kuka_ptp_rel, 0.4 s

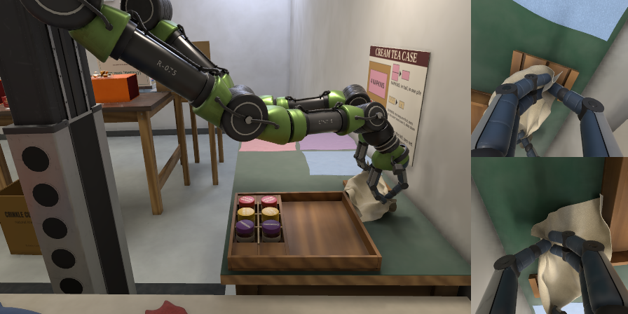R joints -23 45 43 -20 -52 -148, 738 20 50, 0 0 -100, -100 4 0, 0, tips 0 -6 142, 12 7 144, -12 6 144. L joints -4 37 60 -13 -59 -159, 750 190 66, 0 0 -100, 97 23 0, 0, tips 0 4 141, 12 -6 144, -12 -7 145. Torso joints 670. Base. Camera 390 -791 487, -7 93 -35, 100 5 -5

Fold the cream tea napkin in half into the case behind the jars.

R: PTP_REL {A1 0.02, A2 -0.30, A3 1.97, A4 0.43, A5 -1.56, A6 -0.73}
